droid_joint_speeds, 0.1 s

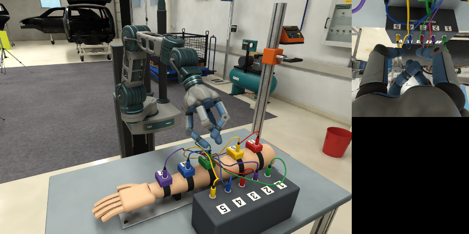R joints 39 -55 10 96 11 29 -41, 731 -9 248, 70 3 -71, 47 73 50, 12, tips 0 -33 158, 32 0 158, 0 -2 142, 15 0 120. Torso joints 535. Base. Camera 1150 -339 552, -81 40 -42, 44 90 1

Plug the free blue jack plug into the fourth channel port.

[0.21, -0.44, -0.51, 0.27, 0.22, 0.24, 0.01, 0.55, 0.000, 0.000, 0.000, 0.000, 0.000, 0.000, 0.000, 0.035, 0.011, -0.038, 0.000, 0.009, -0.004, 0.000, 0.000, 0.00]
